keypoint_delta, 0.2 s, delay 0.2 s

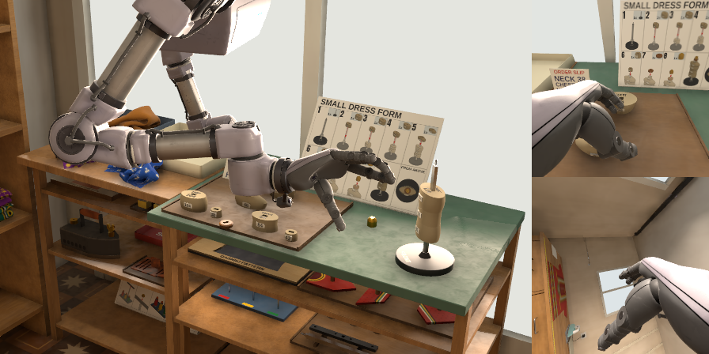R 177 495 1112, 62 32 -72, 69 -65 31, 96, tips 15 -12 123, 26 105 124, 5 106 125, -16 106 122, -40 102 103. L 22 790 1927, 51 84 -19, -17 -11 -98, 67, tips 15 -6 125, 24 -88 125, 5 -88 125, -11 -40 66, -27 -37 59. Base. Camera 896, 1 38 93, 100 -2 0

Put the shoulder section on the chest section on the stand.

R500500500500500500500500500i500500500r500500500 L484516512402539519464519507t500501500i500501500m500499500r500500500l500500499 B500500500
